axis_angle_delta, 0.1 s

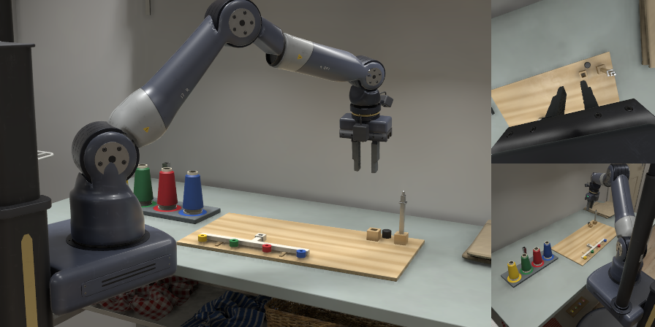R 632 -231 183, 17 5 -98, 26 -96 -1, 31. Camera -758 -1106 544, 73 65 -21, 67 -74 0

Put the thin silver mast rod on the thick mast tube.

position: 1.1 -5.2 -0.3; rotation: 0.30 -0.95 0.00 1.1
